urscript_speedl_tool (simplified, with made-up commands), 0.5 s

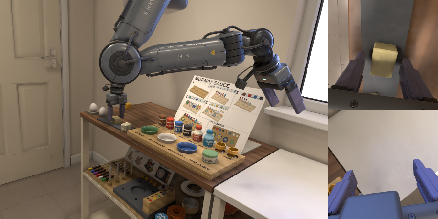R 370 158 717, 61 79 9, 25 -9 -96, 94. L -211 412 1235, 0 100 0, 74 0 67, 56. Base. Camera 453, 2 27 96, 100 -9 0

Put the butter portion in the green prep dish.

right: speedl(in_tool([0.000, 0.000, 0.000, 0.00, 0.00, 0.00]), a=5)
right: rq_move(0)
left: speedl(in_tool([0.000, 0.000, 0.008, 0.00, 0.00, 0.00]), a=5)
left: rq_move(176)
set_base([0.000, 0.000, 0.000])
